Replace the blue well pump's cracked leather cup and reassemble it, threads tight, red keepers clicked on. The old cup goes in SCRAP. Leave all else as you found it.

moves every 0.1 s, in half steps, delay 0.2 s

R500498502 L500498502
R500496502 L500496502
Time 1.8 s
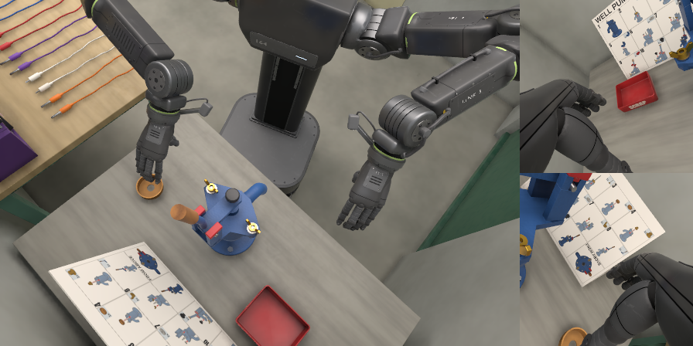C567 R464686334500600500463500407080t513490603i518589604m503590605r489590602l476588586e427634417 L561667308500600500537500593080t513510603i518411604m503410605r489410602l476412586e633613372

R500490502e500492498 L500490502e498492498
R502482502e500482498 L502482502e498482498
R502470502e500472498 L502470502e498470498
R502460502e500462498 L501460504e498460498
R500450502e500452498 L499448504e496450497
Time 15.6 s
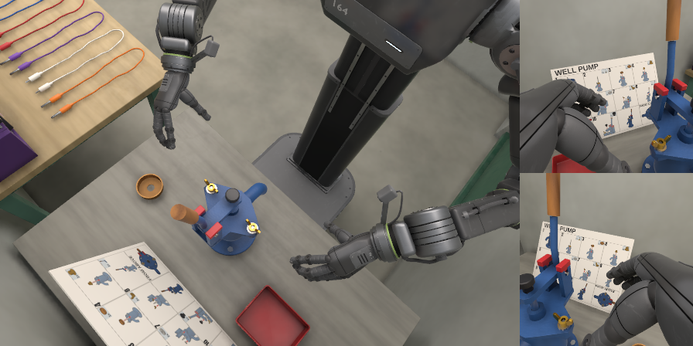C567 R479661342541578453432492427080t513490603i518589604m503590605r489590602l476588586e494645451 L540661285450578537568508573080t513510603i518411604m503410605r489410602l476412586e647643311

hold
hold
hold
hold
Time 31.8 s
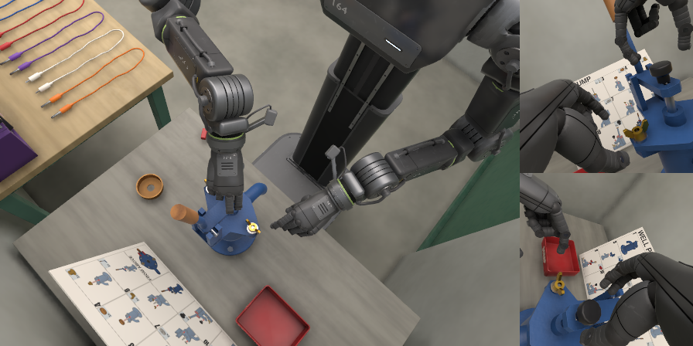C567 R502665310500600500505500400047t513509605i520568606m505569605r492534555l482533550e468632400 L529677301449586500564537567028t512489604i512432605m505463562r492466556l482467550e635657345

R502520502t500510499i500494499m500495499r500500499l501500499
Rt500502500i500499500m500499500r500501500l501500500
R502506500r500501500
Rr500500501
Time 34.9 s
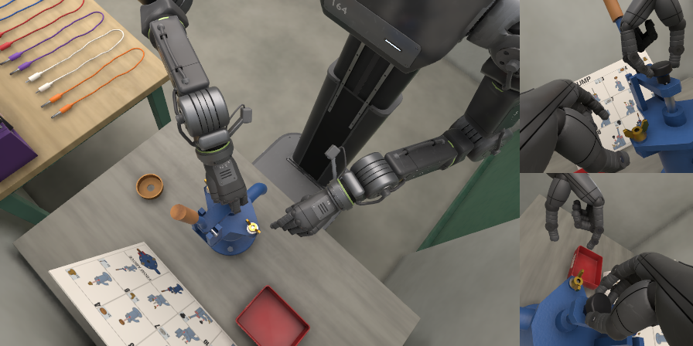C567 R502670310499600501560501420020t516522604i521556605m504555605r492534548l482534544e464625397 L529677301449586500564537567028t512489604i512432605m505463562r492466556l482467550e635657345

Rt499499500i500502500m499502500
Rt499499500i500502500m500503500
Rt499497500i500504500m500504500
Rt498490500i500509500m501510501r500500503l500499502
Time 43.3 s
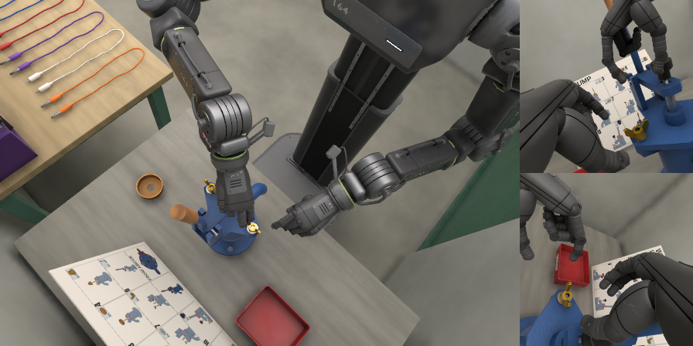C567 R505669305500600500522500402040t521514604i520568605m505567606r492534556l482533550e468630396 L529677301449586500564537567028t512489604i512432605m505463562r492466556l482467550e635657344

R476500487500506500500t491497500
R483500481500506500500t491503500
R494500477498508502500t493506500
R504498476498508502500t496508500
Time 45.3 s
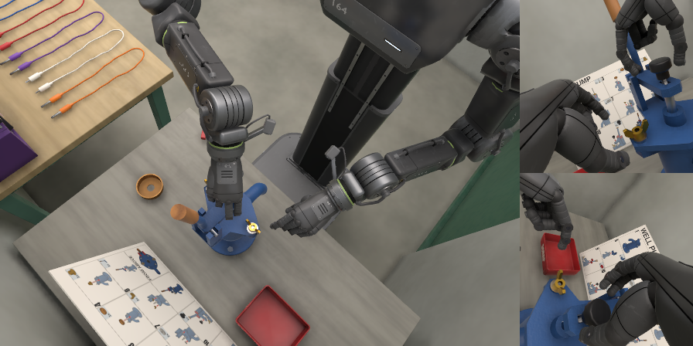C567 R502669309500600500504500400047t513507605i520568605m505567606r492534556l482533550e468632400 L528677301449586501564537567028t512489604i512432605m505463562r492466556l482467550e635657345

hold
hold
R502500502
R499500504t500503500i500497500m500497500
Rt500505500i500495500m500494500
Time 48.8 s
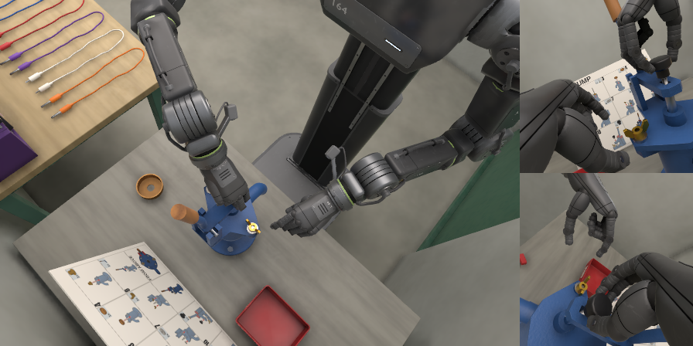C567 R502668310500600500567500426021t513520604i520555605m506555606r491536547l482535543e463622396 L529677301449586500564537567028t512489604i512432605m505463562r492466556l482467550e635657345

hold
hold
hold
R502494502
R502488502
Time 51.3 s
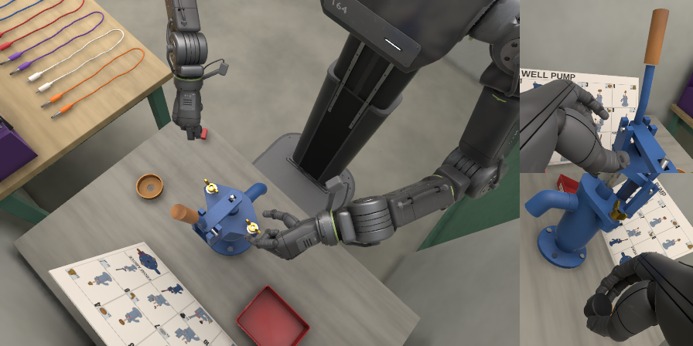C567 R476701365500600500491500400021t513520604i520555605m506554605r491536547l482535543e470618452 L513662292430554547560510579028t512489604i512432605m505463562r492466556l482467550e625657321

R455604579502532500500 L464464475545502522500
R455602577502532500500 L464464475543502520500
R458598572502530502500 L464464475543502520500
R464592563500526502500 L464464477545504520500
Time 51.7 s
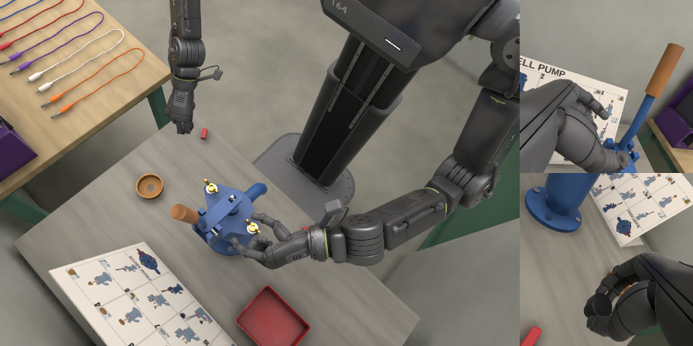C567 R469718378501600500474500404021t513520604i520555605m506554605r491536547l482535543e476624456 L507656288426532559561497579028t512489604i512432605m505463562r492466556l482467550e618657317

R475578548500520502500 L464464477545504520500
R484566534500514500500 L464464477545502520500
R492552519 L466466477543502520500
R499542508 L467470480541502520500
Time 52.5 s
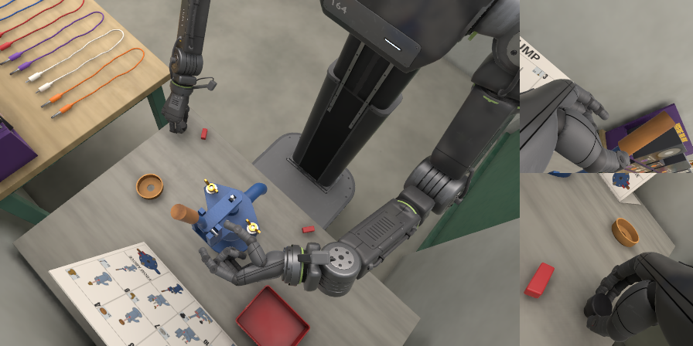C567 R463739387500600500460500408021t513520604i520555605m506555605r491536547l482535543e486637454 L496644281426487566567476571028t512489604i512432605m505463562r492466556l482467550e603657314

Rt500499500i500501500
Rt500499500i500502500m500502500
Rt500498500i500502500m500502500
Rt500495500i500506500m500507500r500500501l500499501
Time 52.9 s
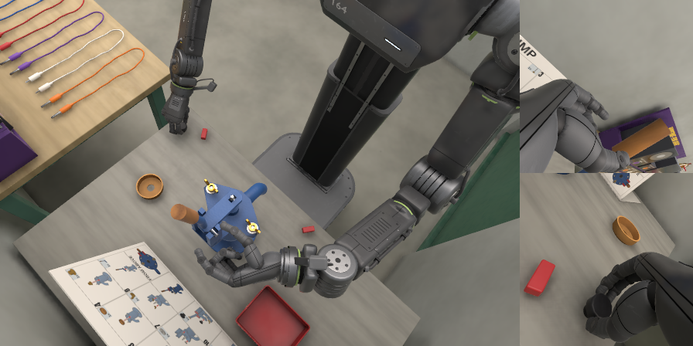C567 R463739388500600500460500408026t513518605i521557605m506557606r491536547l482535543e487638453 L495643281426484565567475570028t512489604i512432605m505463562r492466556l482467550e602657314

Rt500491499i499510500m500511499r500498503
Rt500494500r500499505l500498504
Rr500499503l500499503
Ri500502500r500500502l501499505
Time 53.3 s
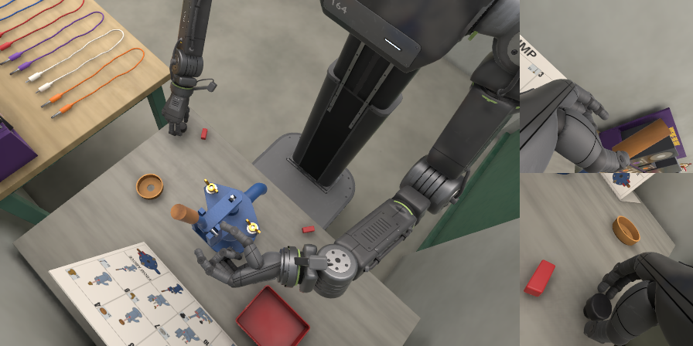C567 R463739388500600500460500408042t513511604i520566605m506566605r491534550l482534544e487638453 L495643281426485565567475570028t512489604i512432605m505463562r492466556l482467550e602657314

Rr500500502
Rl501500503
Rr500500502
Rm500499500r500500502l500500501
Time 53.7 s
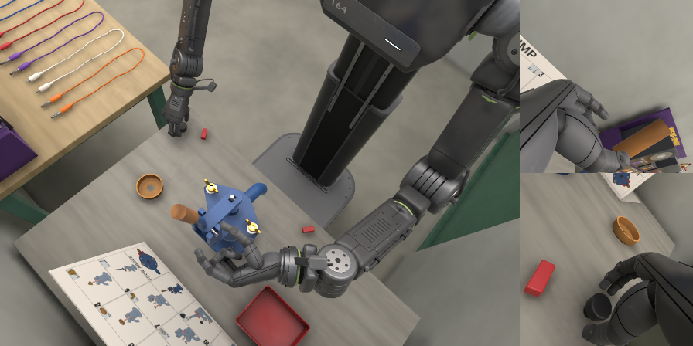C567 R463739388500600500460500408044t513510605i520567605m506568605r491534553l482533549e487638453 L495643281426485565567475570028t512489604i512432605m505463562r492466556l482467550e602657314

hold
hold
Rr500500501
hold
R504498499 L504498499
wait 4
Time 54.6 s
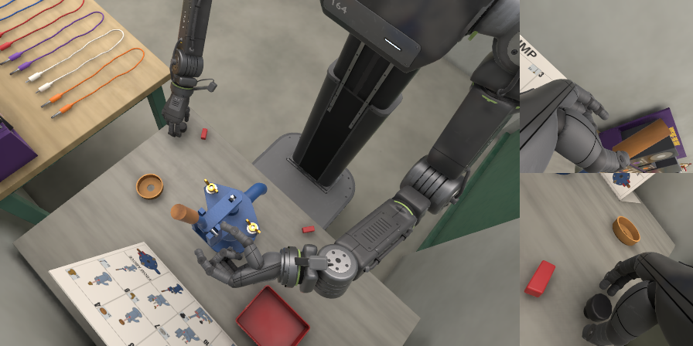C567 R463739387500600500460500408044t513510605i520567605m506567605r491534555l482533550e487638453 L495643281426485565567475570028t512489604i512432605m505463562r492466556l482467550e602657314

Lt500501500i501499500
Lt500505501i501494501m500499510r500501503l500501501
Lt500513501i503486501m499488530r500500519l501503511
Lt500518500i504484500m498469540r498480541l499492532
Lt500516498i504485498m499451532r497455543l494465540
Li503492498m500462515r497445527l493447526
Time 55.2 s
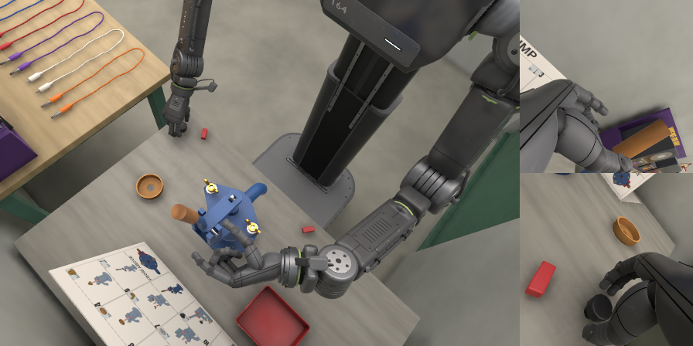C567 R463739387500600500460500408044t513510605i520567605m506567605r491534555l482533550e487638453 L495643281426485565567475570051t512500605i515419606m504454591r491467576l483470563e602657314

Lm500476502r500465508l495455506
Lm500489499r501483498
Lr501493498l500490495
R502494500 L502498502t500495501i500506501m500507500r500502499l500513503
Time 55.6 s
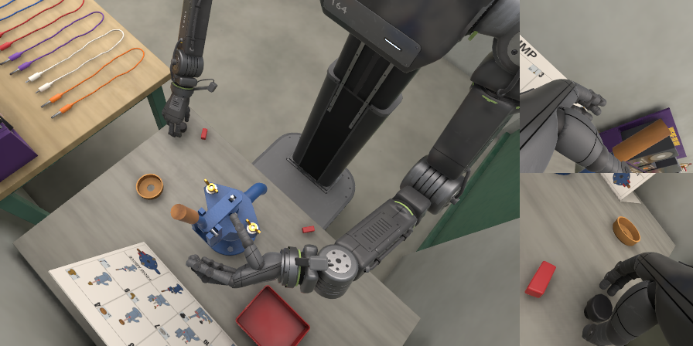C567 R463739387500600500460500408044t513510605i520567605m506567605r491534555l482533550e487638453 L495643281426485565567475570080t512510603i518411604m504414606r489416603l476418589e602657314

R502486500 L497498506t500490501i500511501m500511500r500510500
R502472500 L490496512t500485501i500512501m500511500r500512500l501515504
R502454500 L482494519t500487500i500511500m500511500r500512500
R502448500 L475492526t500489500i500511500m500512500r500512500
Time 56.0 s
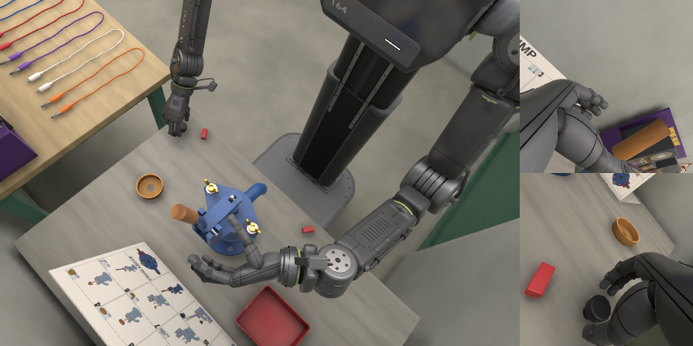C567 R463737387500600500460500408044t513510605i520567605m506567605r491534555l482533550e486636454 L494643282426485565567475570067t512501605i518421606m504421606r490422602l476430592e602657314

R502454500 L470492531t500495500i500510500m500511500r500505500e489498494
R502468500 L468492533t500495500i500504500m500505500r500505500e492496488
L468494531t500496500i500503500m500503500r500503500
L473494526t501500500i500501500m500501500
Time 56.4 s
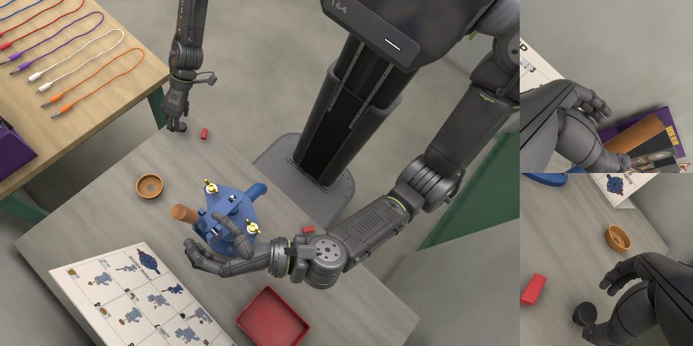C567 R463730387500600500460500408044t513510605i520567605m506567605r491534555l482533550e484631458 L489642286426485565567475570045t512491605i518433606m504433606r490431602l477432592e600657314

R502496500 L480494519t500495499i500505499m500503499
L489496514t500498500i500501500m500500499
Lt500493499i500503499m500501499
Lt500500501i500498500m500499500
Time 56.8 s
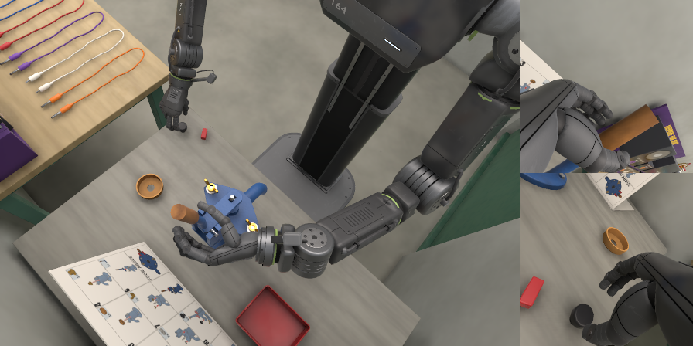C567 R463729387500600500460500408044t513510605i520567605m506567605r491534555l482533550e484631458 L485642290426485565567475570038t513487604i518436605m504435605r490434602l477432592e598657314

Lt500501500i500499500
Lt500497500i500504500m500504500r500505500l500504500
Lt500495500i500504500m500504500
Li500505500m500504500r500505500
Lt500496500i500504500m500504500r500505500l500504500
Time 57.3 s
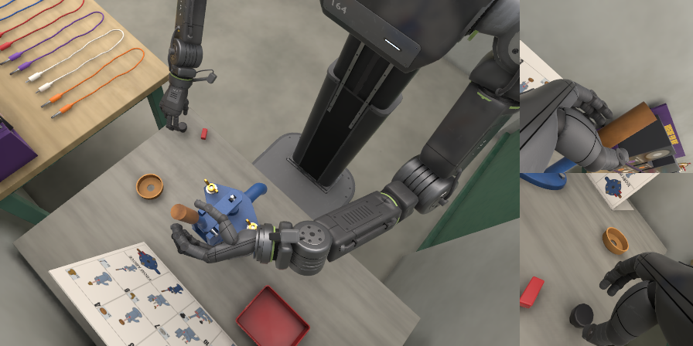C567 R463729387500600500460500408044t513510605i520567605m506567605r491534555l482533550e484631458 L485642290426485565567475570035t513485604i518437605m504437605r490436602l477434592e597657314

Lt500496500i500504500m500504500r500505500l500504500
Lt500496500i500504500m500504500r500506500l500504500
Lt500496500i500504500m500504500r500506500l500504500
Lt500501500i500504500m500504500r500506500l500505500
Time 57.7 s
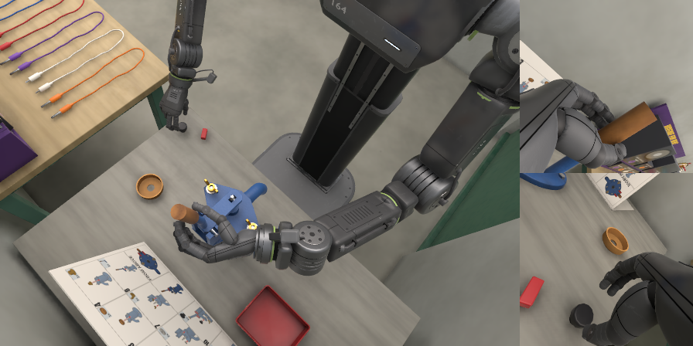C567 R463729387500600500460500408044t513510605i520567605m506567605r491534555l482533550e484631458 L485642290426485565567475570025t513480604i518442605m504442605r490442602l477439592e598657314

Li500504500m500504500r500501499l500505500
Li500499500m500504500r500500499l500505500
Lt500494499i500501500m499500500r500502499l500504500
Lt501485496i500505498m500501499r500502500
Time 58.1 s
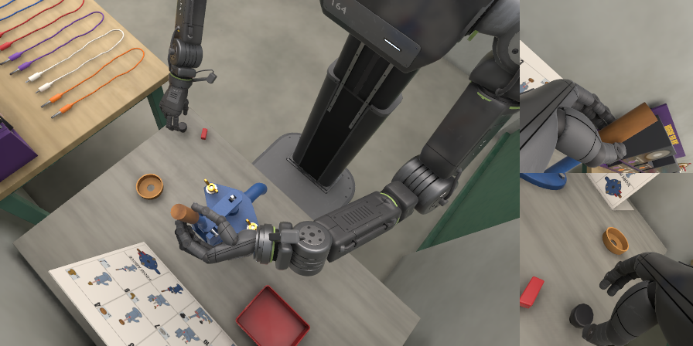C567 R463729387500600500460500408044t513510605i520567605m506567605r491534555l482533550e484631458 L485642290426485565567475570022t513481605i518446605m504445605r490445603l477444592e597657314

L504498501t502477493i500511497m500504498r500503499
Lt502477492i500512496m500506497r500504499
Lt502478493r500505498l500503499
Lt502479493m500506498
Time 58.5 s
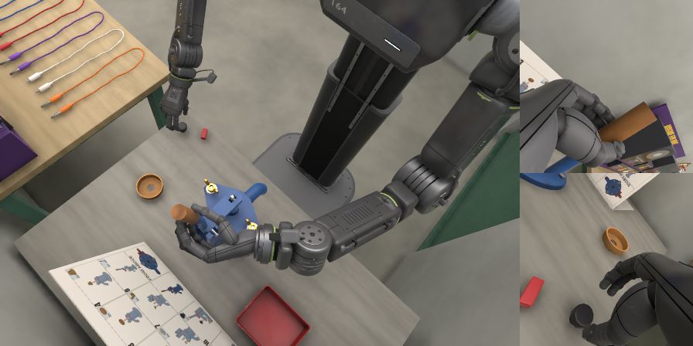C567 R463729387500600500460500408044t513510605i520567605m506567605r491534555l482533550e484631458 L485642290426485565567475570019t513477604i518446605m503445605r489445602l477447592e597657314

hold
Lr501504499l501501500
hold
hold
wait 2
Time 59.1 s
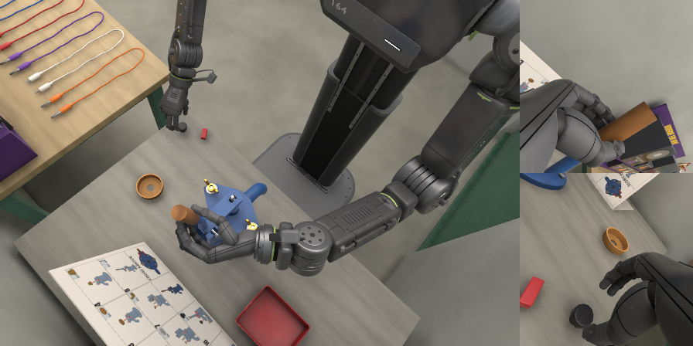C567 R463729387500600500460500408044t513510605i520567605m506567605r491534555l482533550e484631458 L485642290426485565567475570021t513479605i518446605m503445605r489445602l476448592e597657314

Lt501489497i499506498m500503499r500502500
Lt500499500i500501500m500501500r499500500l499500500
Lt500501500i500499500m500499500r500499500l500499500
Lt500501500i500498500m500498500r500498500l500498500
Lt500501500i500498500m500497500r501497500l501497500
Lt500502500i500497500m500497500r500497500l500496500
Lt500503500m500497500r500497500l500497500
Lt500502500i500497500r500497500l500495500
Ll500494500
Lm500499500
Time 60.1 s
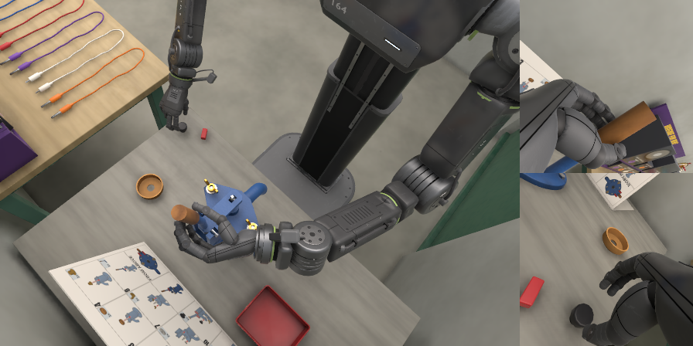C567 R463729387500600500460500408044t513510605i520567605m506567605r491534555l482533550e484631458 L485642290426485565567475570027t513482604i518442605m503441605r490441602l476444592e597657314

hold
L504498499l501499500
hold
L507498497t500499500
Lt500494500i499505500m500505500r500506500l500505500
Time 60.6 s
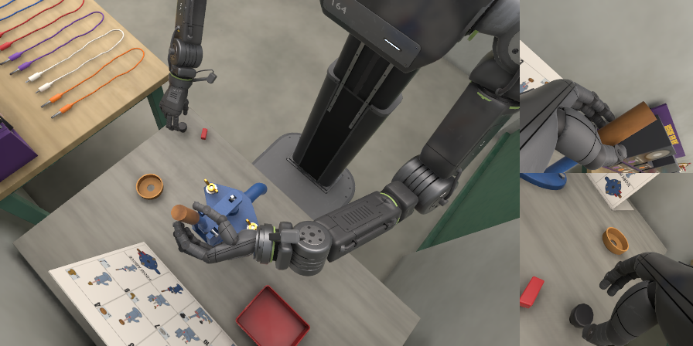C567 R463729387500600500460500408044t513510605i520567605m506567605r491534555l482533550e484631458 L485641290426485565567475570029t512482605i518440605m503440605r490439603l477438592e598657314

Ll500504500
Lt500495500m500505500r500506500l500505500
Lt500501500i500505500m500505500r500506500l500505500
Lt500496499i500502500m500501500r500502499l500506500
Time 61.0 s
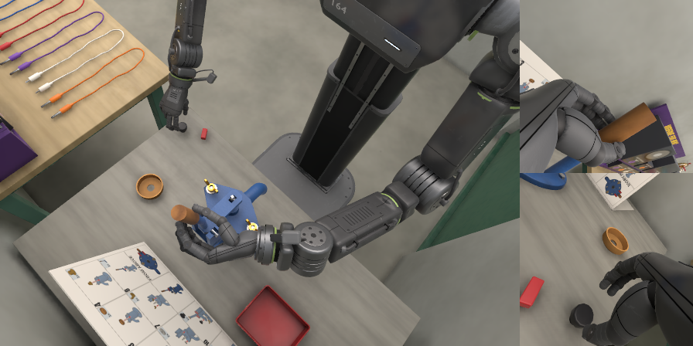C567 R463729387500600500460500408044t513510605i520567605m506567605r491534555l482533550e484631458 L485641290426485565567475570022t512479605i517444605m503444605r490444603l477442592e598657314

Lt501486496i500506498m500502498r500503499
Lt502477493i500509497m501504498r500504499
Lt502476492i500510497m501505498r500503499
Li500511496m500506498r500504499l500502499
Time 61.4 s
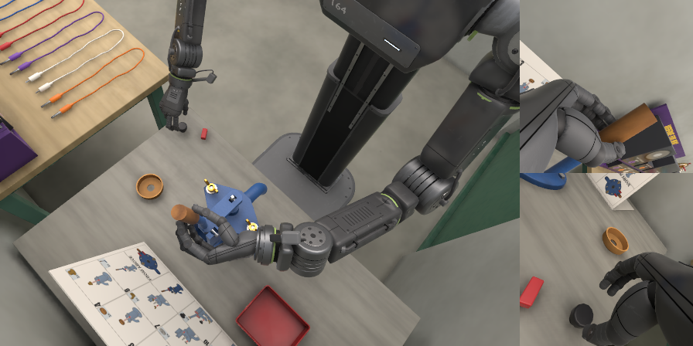C567 R463729387500600500460500408044t513510605i520567605m506567605r491534555l482533550e484631458 L485641290426485565567475570019t512477604i518446605m503445605r489445603l477448592e598657314

Lr501505498
hold
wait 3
R505490493502498500500t500498500i500503500m500503500 L502492500
R509478483504496503500e481486492 L502484500
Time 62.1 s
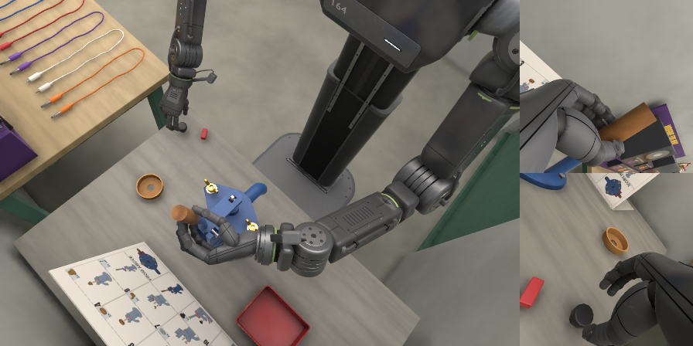C567 R463729387500600500460500408044t513510605i520567605m506567605r491534555l482533550e484631458 L485641289426485565567475570019t513477604i518446605m503445605r490445602l476449591e598657314

R517458462511496506500e468480486 L502468500i499511497r500504499l501500500
R524440445517494507500e463478481 L506454499
R533424433521492510500t500499500e464482475 L513444496
R536414427519488510500e466486473 L526442493
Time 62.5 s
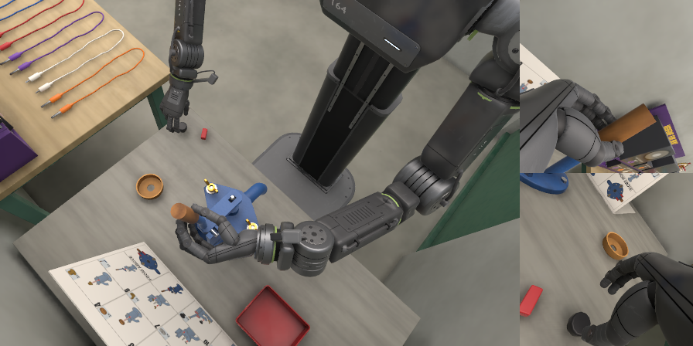C567 R464724383497600504462503408048t513509605i520570605m506570605r491534555l482533550e480628457 L485638290426485565567475570019t511477604i518446605m503445605r490445603l476448591e598657313

R538408426511484508500e471490472 L554456482t505477492m501506498
R538406424503480507500e472490475 L584470473
R538406424493476503500 L610486463
R538408426486472499500 L625496460502500500500t508477492i499509497r500507498l501501500
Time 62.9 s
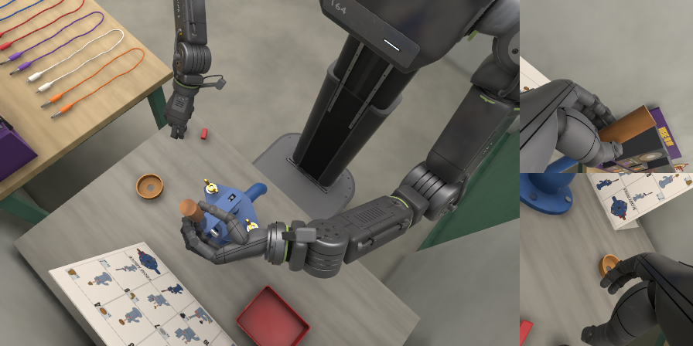C567 R470710371492599511469508405049t513508605i520570605m506570605r491534555l482533550e475626453 L492631287426485565566475570019t509477604i518447605m503445605r490443603l477447592e603656310

R533414431479468494500 L625510460502498500500
R530420436473466491500 L616526464502496500500
R527428444470466488500 L599548469500492500500
R524434449470466486500 L582568476500488500500
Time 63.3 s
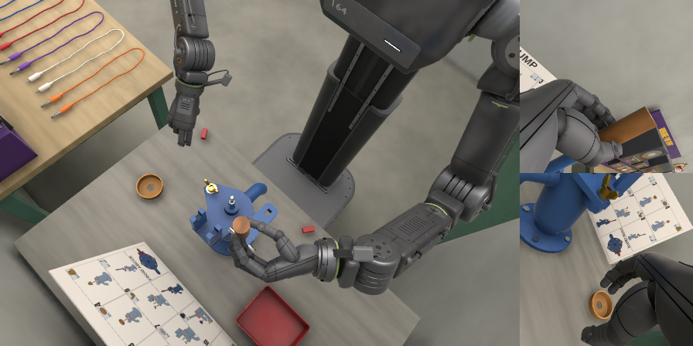C567 R475696358492600501485500401049t513508605i520570605m506570605r491534555l482533550e471623450 L511632280425485564566475571019t510477604i517447605m503445605r489443603l477447592e619655311

R520442455468466486500 L564590483500484500500t509477492
R517446461468466484500 L549610489502480500500
R517450464468468484500 L538626493502478500500
R514454466471470482500 L531634496502476498500
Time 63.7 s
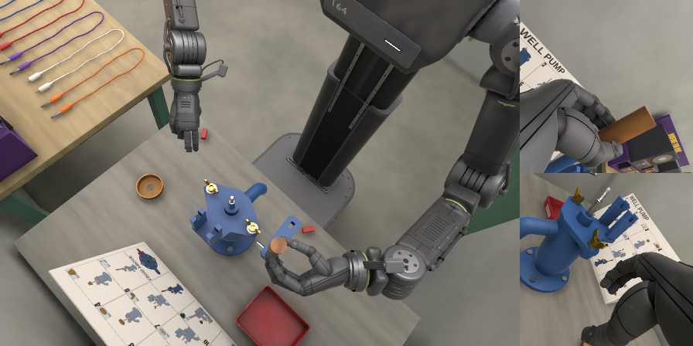C567 R479686350502599483504483402049t513508605i520570605m506570605r491534555l482533550e467618448 L523645277420485558560476576019t511477604i517447605m503445605r489443603l477447592e626657320

R512460470476476485500 L529638497500476498500
R507466473481482490500 L527638499500476498500e470516562
R505476483489490496500 L527638499502476498500e476510542
L527638499502476498500e480506523
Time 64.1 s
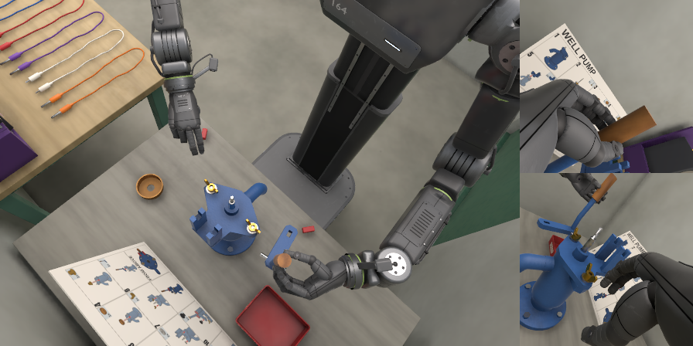C567 R482679344513595470517468407049t513508605i520570605m506570605r491534555l482533550e462611444 L527667275413485547549476584019t511477604i517447605m503445605r489443603l477447592e623661333

L527636499502476498500t510477492l499501500e473506511
L525630496500476498500e458508508
L521614498500480498500
L514594501500484498500
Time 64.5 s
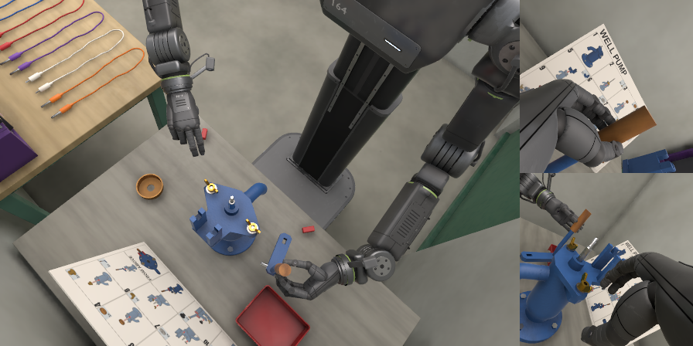C567 R482677343514594468519466408049t513508605i520570605m506570605r491534555l482533550e461610443 L531690274408484535538475589019t512477604i517447605m503445605r489443603l476448592e618662336

L510568502
L506548501
L504530501l501502500
L502518500t506482495i500507498m500505499r501505498l501501500
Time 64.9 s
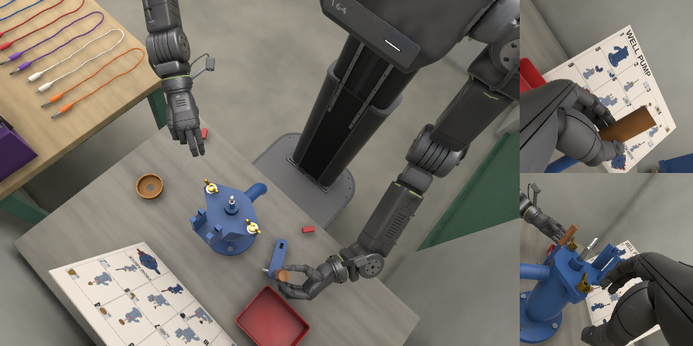C567 R482677343515594468519466408049t513508605i520570605m506570605r491534555l482533550e461610443 L533704274405485528531475592019t512477605i517447605m503445605r489444603l476448592e610663336

L502512502t501494499i500503500m500502500r500501500
Lt498501500i500501500m500499500r500499500l499498500
Lt498502500i500499500r500498500l499497500
Lt499502499i500499499m500498499r500497500l499497500
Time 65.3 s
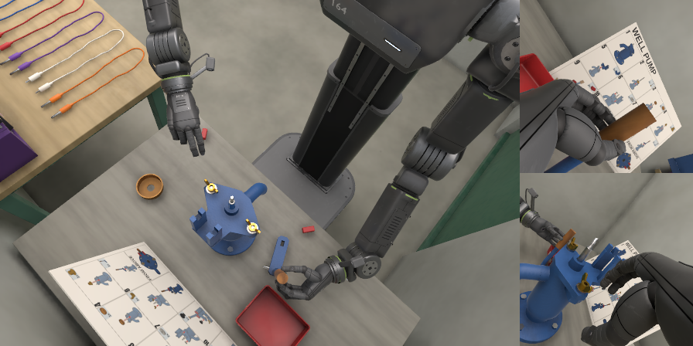C567 R482677343515594468519466408049t513508605i520570605m506570605r491534555l482533550e461610443 L533706274405485528531475592021t514478605i517445606m503444606r489444603l476448592e608663334

Lt500502500i500498500m500497500r500496500l500497500
Lt500505500i500495500m500494500r500494500l500493500
Lt500509500i500489500m500489500r500490499l499486500
Li500490500m500492500l501487500
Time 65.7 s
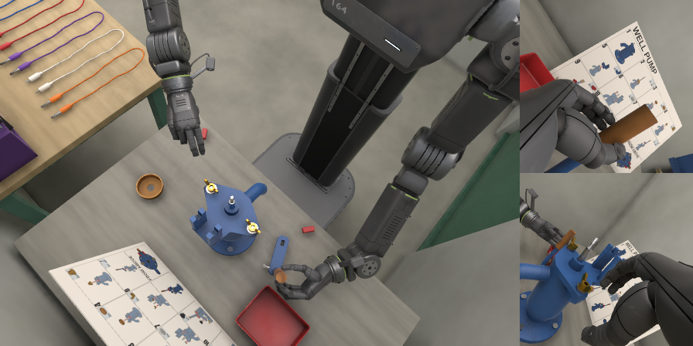C567 R482677343515594468519466408049t513508605i520570605m506570605r491534555l482533550e461610443 L533706274405485528531475592026t513481605i517443605m503441605r489439603l476444592e608663334

Lm500495500
Lr500499500
Li500499500l501499500
hold
